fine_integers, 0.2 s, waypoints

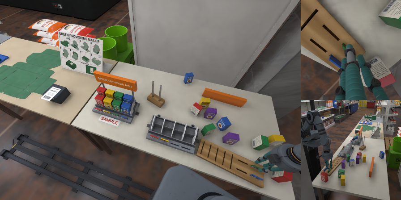R 414 -204 67, 0 0 -100, 100 7 0, 28. Base. Camera 2 207 817, 50 31 -81, 52 -85 0
41351,-20408,6658,21438,22956,24,2842,0,0,0

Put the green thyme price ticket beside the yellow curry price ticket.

41299,-20323,5858,21433,22948,17,2840,1,-2,0
